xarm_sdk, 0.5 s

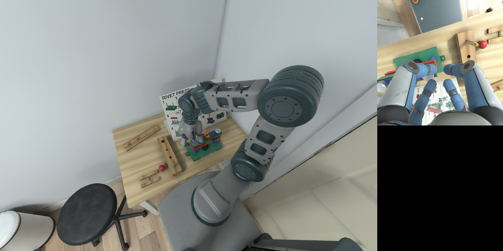R 335 -57 193, 1 0 -100, 88 47 0, 28, tips 0 -23 157, 23 0 158, 0 23 157, -25 0 157. Base. Head -28 52. Camera 6 127 794, 55 -29 -79, -47 -88 0
arm.set_servo_cartesian([335.3, -56.9, 193.3, 179.8, 0.2, 117.8])
arm.set_gripper_position(146)
arm.move_thumb(0.0, -23.2, 157.4)
arm.move_index(22.9, 0.0, 157.7)
arm.move_middle(0.0, 23.4, 157.4)
arm.move_ring(-24.5, 0.0, 157.1)
base.move(0.0, 0.0, 0.0)
head.move(-28.0, 51.9)

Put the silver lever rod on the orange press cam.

arm.set_servo_cartesian([312.1, 48.6, 169.6, 180.0, 0.2, 118.6])
arm.set_gripper_position(117)
arm.move_thumb(0.0, -20.6, 157.3)
arm.move_index(21.1, 0.0, 157.6)
arm.move_middle(0.0, 20.4, 157.3)
arm.move_ring(-21.4, 0.0, 157.0)
base.move(0.1, 0.0, 0.0)
head.move(-27.8, 51.9)
